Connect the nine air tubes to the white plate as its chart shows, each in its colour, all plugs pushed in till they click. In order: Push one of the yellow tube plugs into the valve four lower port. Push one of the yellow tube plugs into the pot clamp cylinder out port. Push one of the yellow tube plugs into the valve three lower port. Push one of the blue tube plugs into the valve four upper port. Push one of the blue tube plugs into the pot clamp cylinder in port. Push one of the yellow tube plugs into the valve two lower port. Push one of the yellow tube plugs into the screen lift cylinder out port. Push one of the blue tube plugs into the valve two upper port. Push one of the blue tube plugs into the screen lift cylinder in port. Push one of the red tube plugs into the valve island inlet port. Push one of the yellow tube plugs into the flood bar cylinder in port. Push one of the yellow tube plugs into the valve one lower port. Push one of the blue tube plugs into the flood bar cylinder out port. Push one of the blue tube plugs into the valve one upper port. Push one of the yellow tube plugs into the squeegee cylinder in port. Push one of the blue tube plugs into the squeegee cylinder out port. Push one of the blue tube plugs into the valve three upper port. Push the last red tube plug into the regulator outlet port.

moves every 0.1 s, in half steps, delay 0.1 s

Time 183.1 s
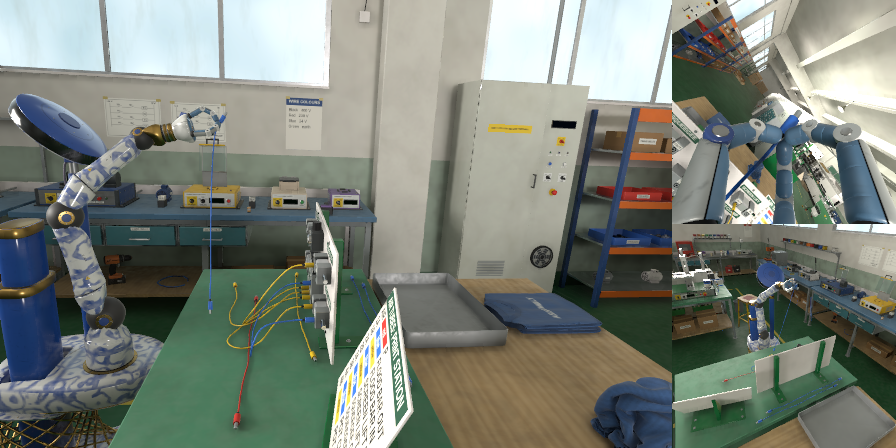C514 R401502600595476521507451413005t500489632i509505631m491506632e298575549

hold
hold
R515512476
R534526448498500502500
R553538419498502504500
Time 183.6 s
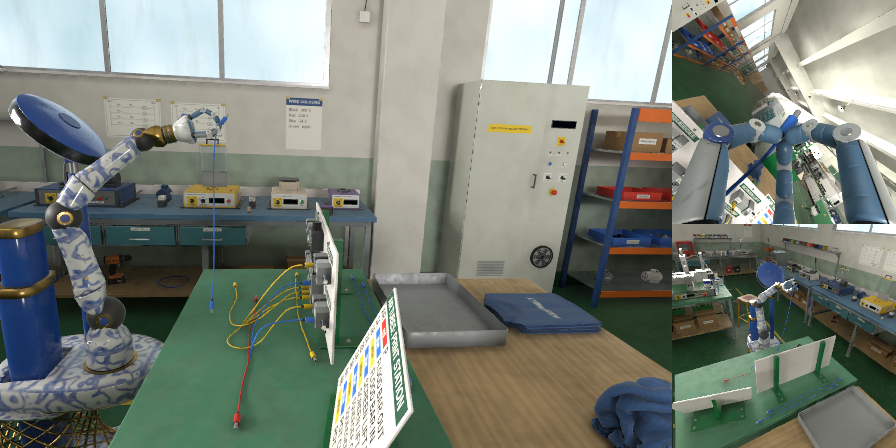C514 R403504597595476520506451413005t500489632i509505632m491505632e297575548

R564548406497502506500
R567554402497504508500
R569558401493506513500
R568562406490506517500
R566566408488508521500
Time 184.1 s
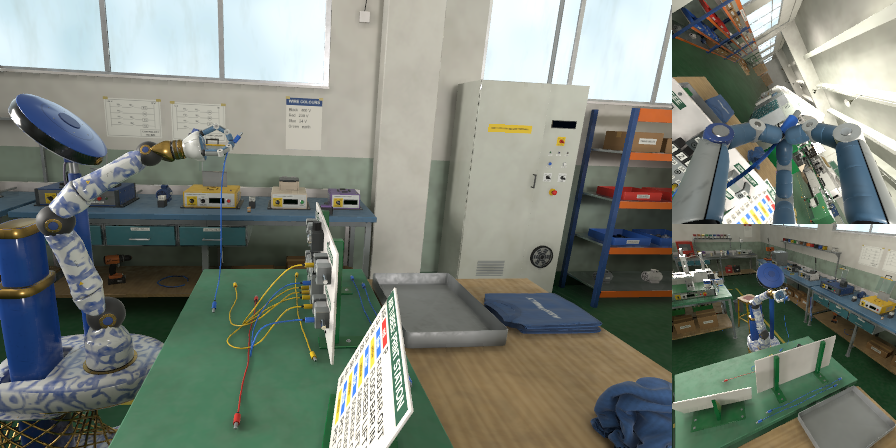C514 R420518572597484518508448415005t500489632i509505632m491505632e297577539

R564570412487512524500i499499499e533500468
R563574414485512528500m503497498e536498478
R563578414483514530500e539496489
R561580418481514530500t500503499i498499499m504498498e540496501
R560586425481514530500e541494509
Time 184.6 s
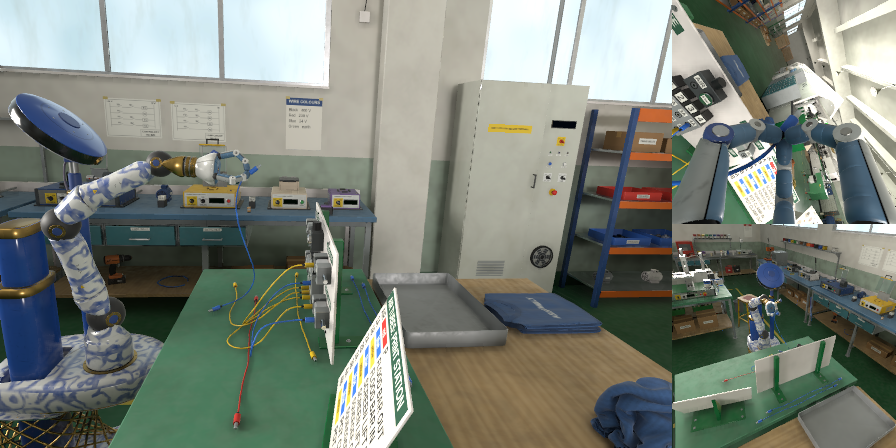C514 R437538548599509509513439422005t500489632i509505631m491505632e306577531

R556588425481514530500
R552594429481514530500
R551596434481516530500
R547594440481514528500
R544592447483514526500e550496534
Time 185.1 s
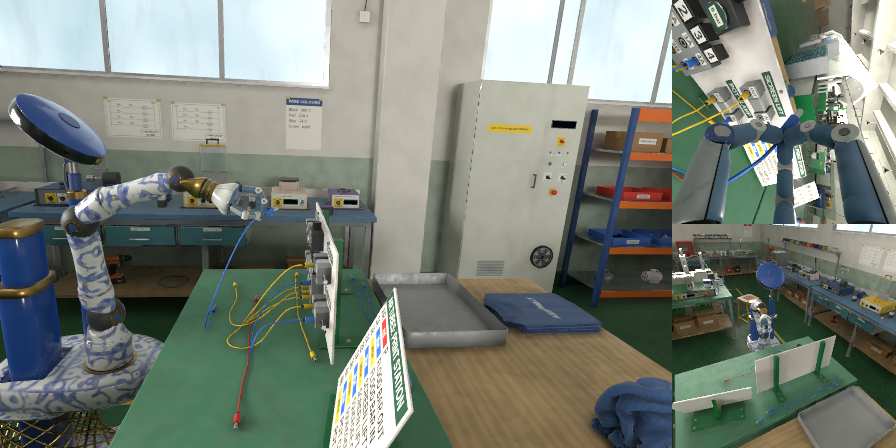C514 R452564529593536494522431431003t500490633i507504630m492506633e318575535

R540588449483514524500e549502508
R541588451483514524500e554510480
R544590449483512526500
R549590452481512524500
R554582460482512522500
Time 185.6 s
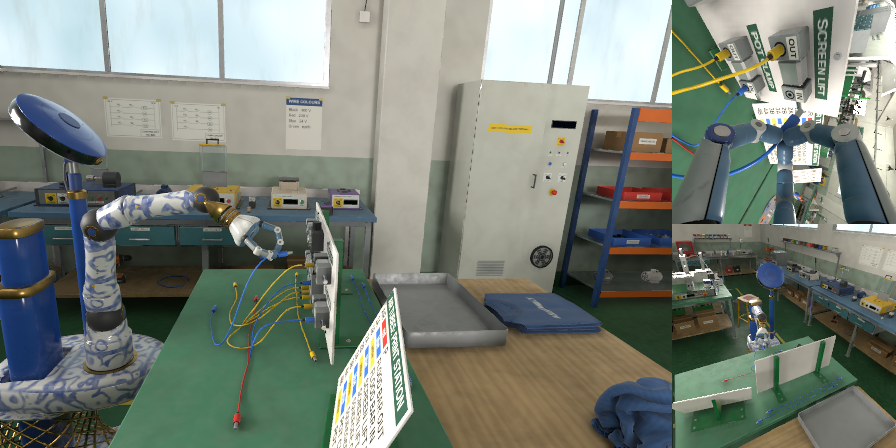C514 R463588514581554477532427440003t500490633i507504630m492506633e332576534

R552554480488510516500
R545528493493506509500
R530512501
R518506500498502500500
hold
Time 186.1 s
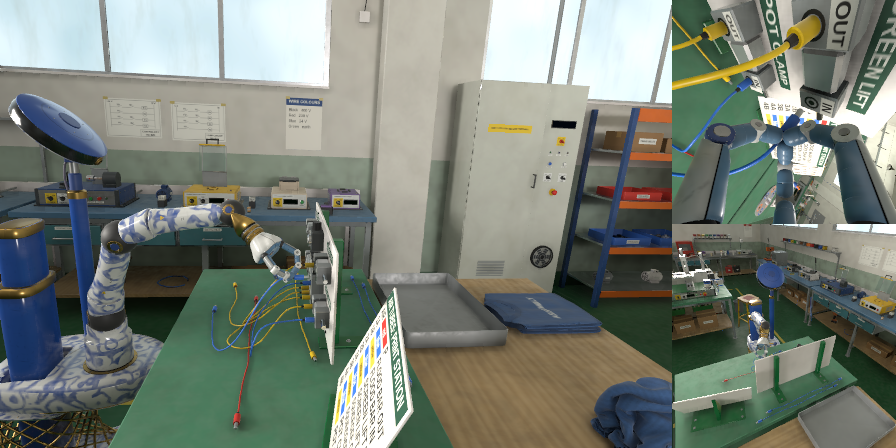C514 R474599510574560469536426444003t500490633i507504630m492506633e349583528

hold
R500498500
hold
hold
hold
R505490507500504502500
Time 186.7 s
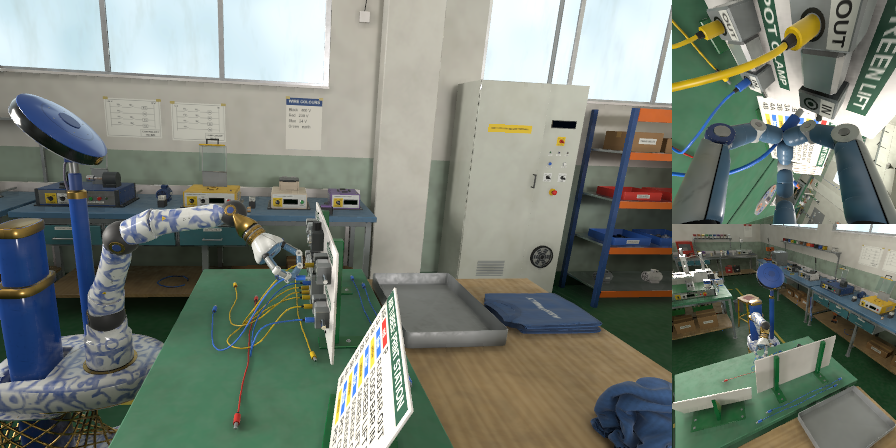C514 R474599510574559468536425444003t500490633i507504630m492506633e350584528

R508484515498506504500
R512488513498506504500
R511496505
R512500499500502500500
R512500497
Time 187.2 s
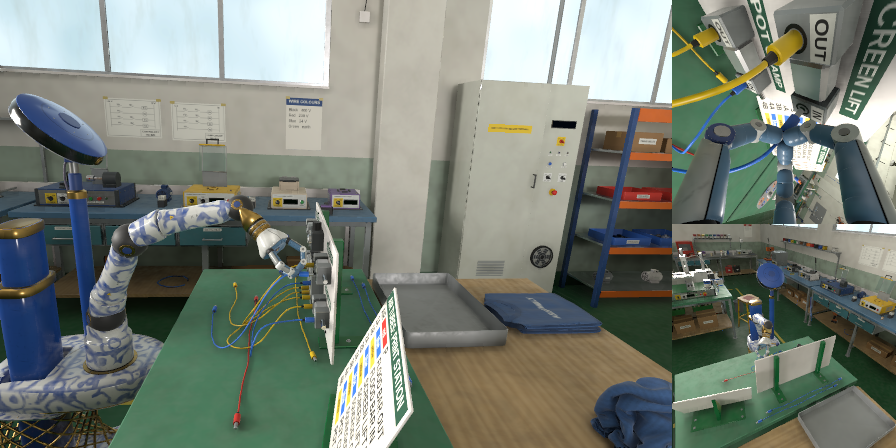C514 R477597512571561465535426443003t500490633i507504630m492506633e355586530

R512500497
R510500503
hold
hold
R506500499t500503499m504497497
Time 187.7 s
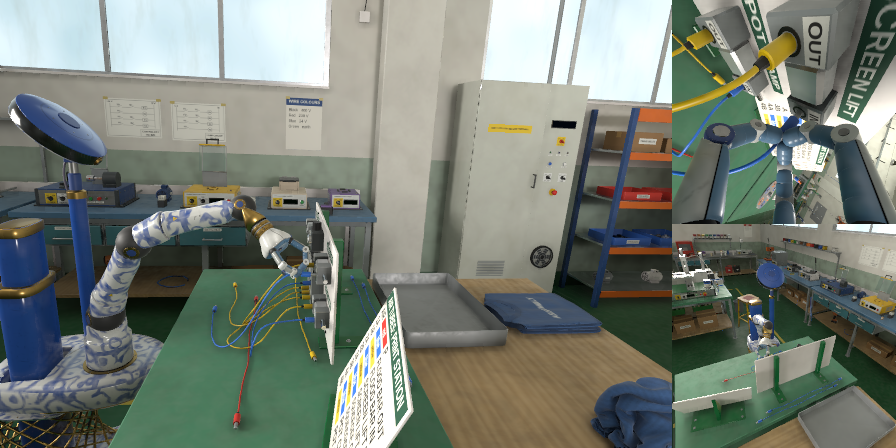C514 R478597512571561465535426443003t500489632i506504630m491506633e358587530

hold
hold
hold
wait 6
R498502498
R490502497
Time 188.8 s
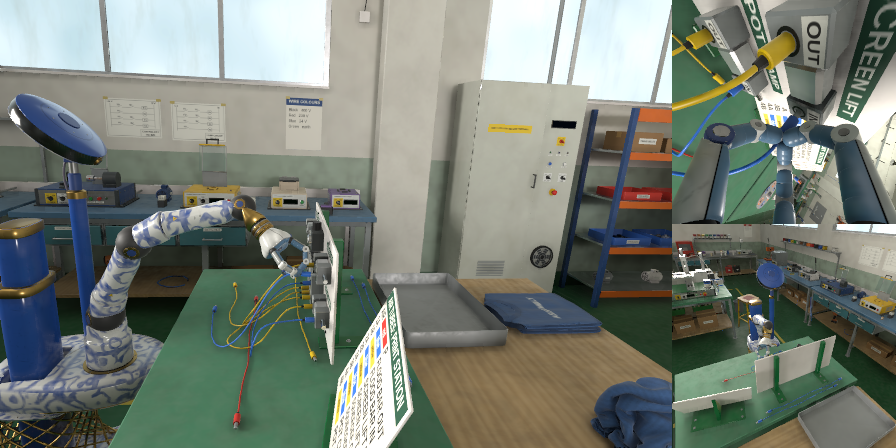C514 R478597512571561465535426443003t500489632i506504630m491506633e358587530

R483500496
R482500498m503497498
R488500499
R492498499
R496500500500500502500
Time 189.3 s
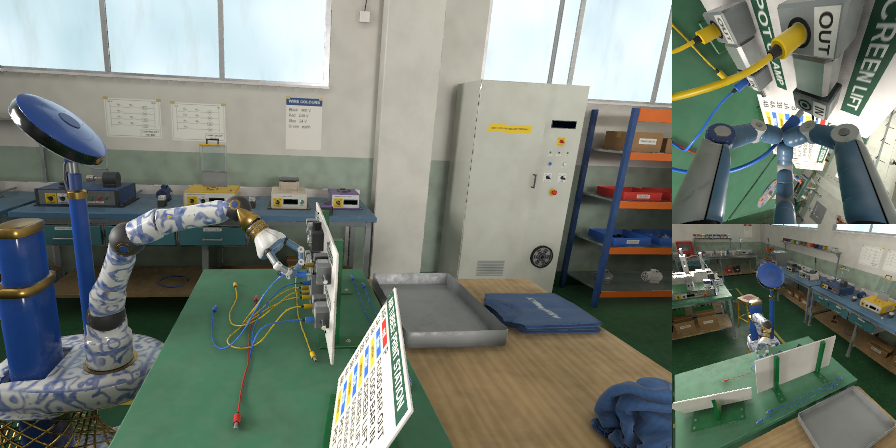C514 R475597511571561465535426443003t500490633i507504630m492506633e353585529

R498500500
hold
hold
hold
R488508485506504499500
R476520469512510501500
